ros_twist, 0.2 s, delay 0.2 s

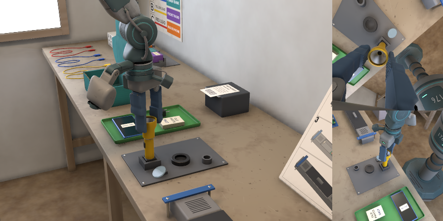R 545 -38 129, 0 0 -100, -90 -44 0, 44. Camera 209 -918 590, 38 83 -41, 90 -43 -2

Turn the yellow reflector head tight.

twist: {linear: {x: -0.008, y: 0.040, z: -0.005}, angular: {x: 0.00, y: 0.00, z: -1.89}}
gripper: {position: 0.038}
